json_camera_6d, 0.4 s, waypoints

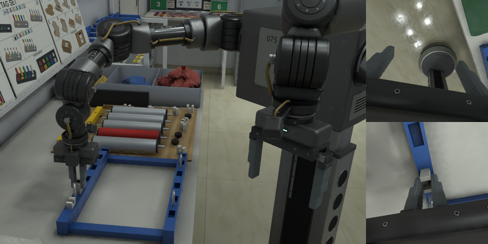R -291 170 1153, -4 92 39, 100 7 -7, 15. L 166 103 686, -3 92 39, -68 -31 66, 110. Base. Camera 691, 3 -92 -39
{"right": {"position": [-0.291, 0.170, 1.153], "rotation": [0.087, -0.389, 0.917, 0.996, 0.067, -0.066], "gripper": 0.015}, "left": {"position": [0.166, 0.103, 0.686], "rotation": [-0.730, 0.246, -0.637, -0.682, -0.307, 0.663], "gripper": 0.110}, "base": [0.000, 0.000, 0.000]}

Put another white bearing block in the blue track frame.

{"right": {"position": [-0.291, 0.184, 1.159], "rotation": [0.087, -0.389, 0.917, 0.996, 0.067, -0.066], "gripper": 0.000}, "left": {"position": [0.166, 0.103, 0.686], "rotation": [-0.730, 0.246, -0.637, -0.682, -0.307, 0.664], "gripper": 0.110}, "base": [0.000, 0.000, 0.000]}
